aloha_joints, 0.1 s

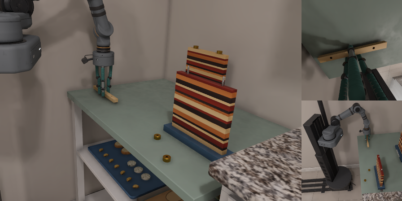R joints -83 52 60 101 -5 22 -26, 402 346 24, 0 0 -100, 77 -63 0, 32. Torso joints 837. Base. Camera 312 -924 442, 24 91 -34, 97 -23 5
[-1.447, 0.914, 1.044, 1.769, -0.094, 0.381, -0.449, 0.25, 0.837, 0.000, 0.000, 0.000]

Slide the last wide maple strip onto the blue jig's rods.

[-1.426, 0.911, 0.939, 1.817, -0.111, 0.449, -0.484, 0.19, 0.837, 0.000, 0.000, 0.000]
